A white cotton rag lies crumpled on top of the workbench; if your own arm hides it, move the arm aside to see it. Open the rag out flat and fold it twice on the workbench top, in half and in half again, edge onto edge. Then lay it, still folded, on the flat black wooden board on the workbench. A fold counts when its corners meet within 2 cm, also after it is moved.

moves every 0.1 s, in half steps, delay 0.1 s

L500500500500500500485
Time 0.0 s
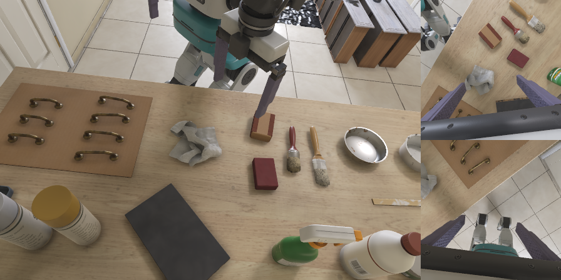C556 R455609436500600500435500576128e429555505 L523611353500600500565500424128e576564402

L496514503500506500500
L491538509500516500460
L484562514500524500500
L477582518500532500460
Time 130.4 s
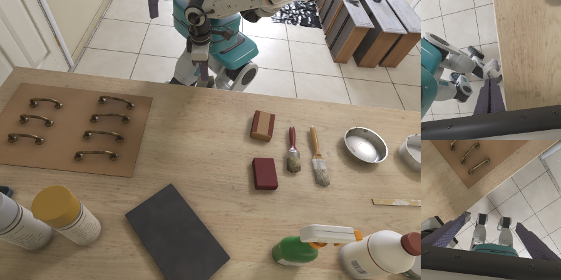C556 R455609436500600500435500576128e429555505 L506665424513598511494512401003e560562396

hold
L498500499504518502500
L498500499504536505500
L500500500506550505500
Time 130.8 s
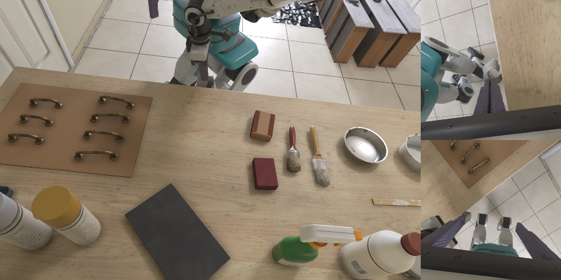C556 R455609436500600500435500576128e429555505 L506665424513598511484514402003e560563396

L502500501508562506500
L500500500510568507500
L499500502510570507500
L500500500510570507500
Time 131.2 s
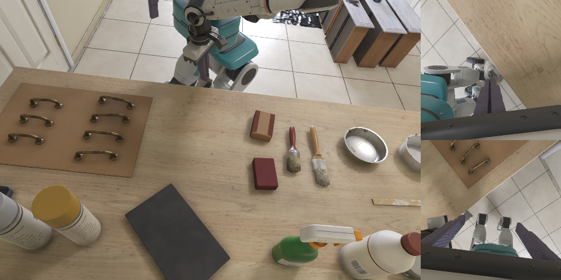C556 R455609436500600500435500576128e429555505 L506665424514598511441517421003e562567393

L500500500509568509500
L500500500509568509500
L500500500510570507500
L500500500510570507500
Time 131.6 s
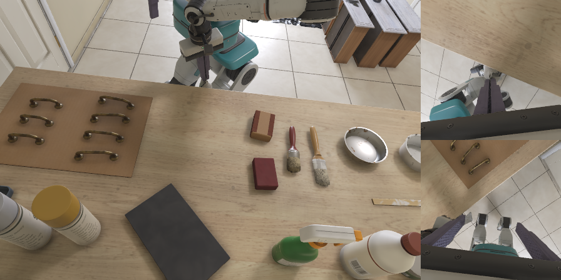C556 R455609436500600500435500576128e429555505 L506664425513598511408517464003e563572390

L500500500510568507500
L499500502509568509500
L499500502509570509500
L502500501510570507500
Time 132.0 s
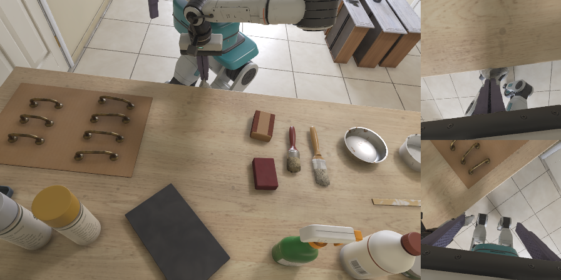C556 R455609436500600500435500576128e429555505 L506664425513598511402511516003e563575389

L500500500510570507500e501520489
L500500500510570507500
L500502500510568507500
L500500500509568509500
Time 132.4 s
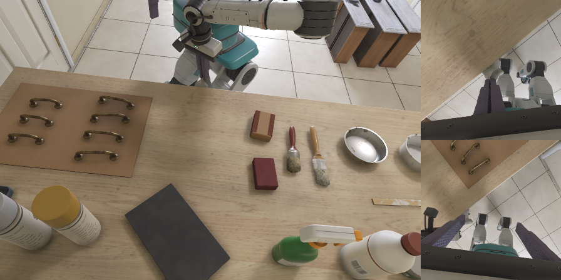C556 R455609436500600500435500576128e429554505 L506664425514598511424503565003e563579387

L499500497507564508500
L498502481502544510500
L498504461494522511500
L499504445490508515500
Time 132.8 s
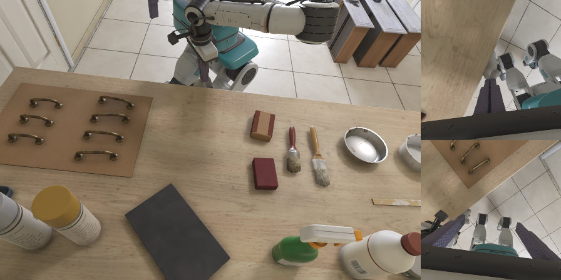C556 R455609436500600500435500576128e429555505 L506665422511599509454497589003e565582386

L496504437488502514500
L497504428490496511500
L496502421493492505500
L496502417496490503500
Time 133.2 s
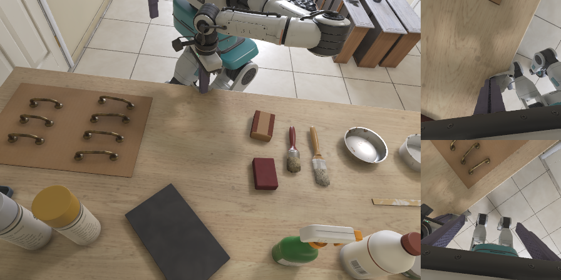C556 R455609436500600500435500576128e429555505 L505666407501600503455498589003e576590388

L494500416497488501500
L493500413496488500500e499510497
L495502414496488500500
L495502414497486501500
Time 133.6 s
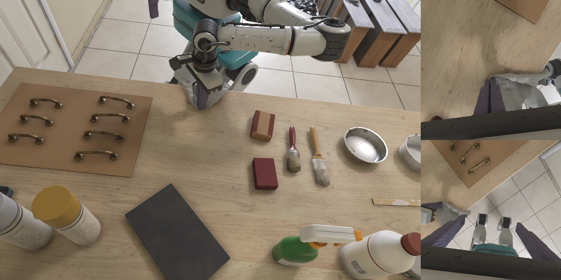C556 R455609436500600500435500576128e429555505 L504666388501600501447500585003e578594388

L493500413497484501500
L493500413497484501500
L495500414497482501500
L495498414497480501500
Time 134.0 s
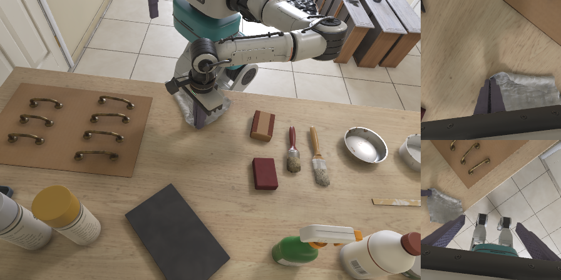C556 R455609436500600500435500576128e429555505 L502666369500600501437500578003e575593387

L495498414500480500500
L495500414500482500500
L494502416497482501500
L494500429497484501500
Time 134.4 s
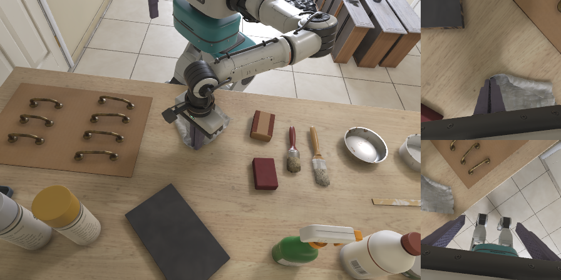C556 R455609436500600500435500576128e429555505 L501666350500600501426499568003e568589385

L496498446497488501521
L497500471
L498500490498498499500
hold
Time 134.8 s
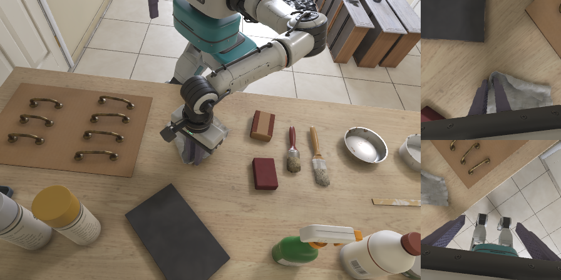C556 R455609436500600500435500576128e429555505 L500666340500600500422500562024e561588383

hold
hold
hold
L501478503
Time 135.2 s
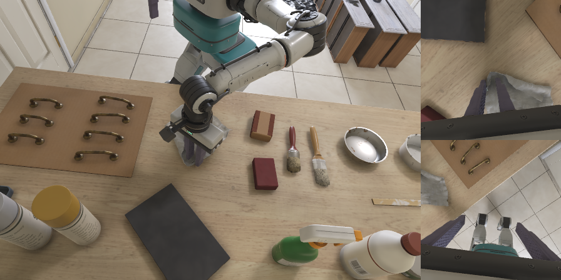C556 R455609436500600500435500576128e429555505 L500666340500600500421500562024e561588383

L502456510500496500514
L501444532500480500500
L504444558500464500527e534492513
L505446573500458500500
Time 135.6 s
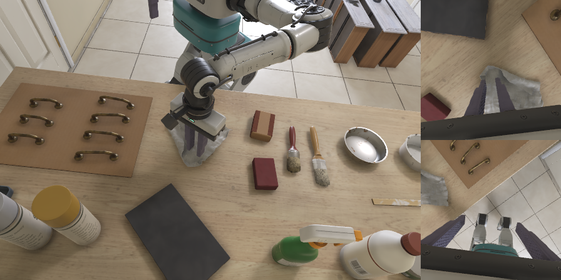C556 R455609436500600500435500576128e429555505 L500657345500600500415500553034e563585384

L506448575502456501519
L504448574502454501500
L503450572503456499506
L504460558503466499500
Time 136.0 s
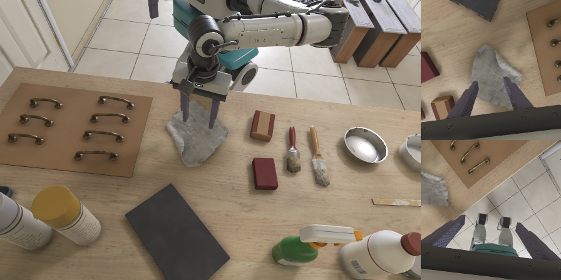C556 R455609436500600500435500576128e429555505 L501645362499600499403500522070e571584388

L504474540503476499500
L502488522501488498500
hold
hold
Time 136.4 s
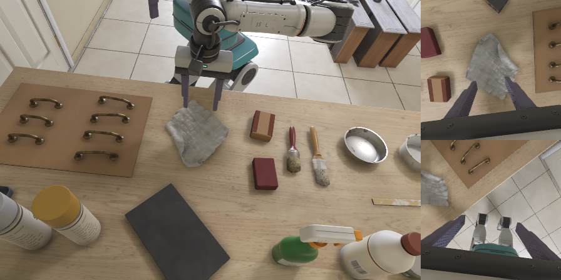C556 R455609436500600500435500576128e429555505 L502640369500600499400500507070e574583389

hold
L501504503502482501503
L503510506502464501506
L507514508500448500500
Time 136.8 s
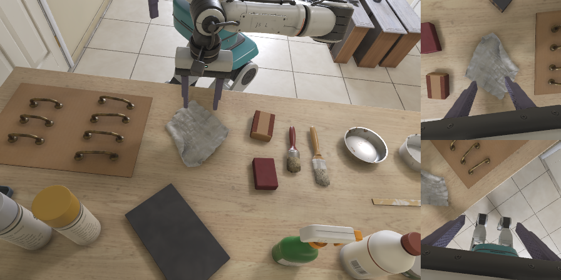C556 R455609436500600500435500576128e429555505 L502640369500600500400500498070e574582389

L506516510500434500510
L507518513500430500500
L508520511500428500504e513516500
L508520511500428500500
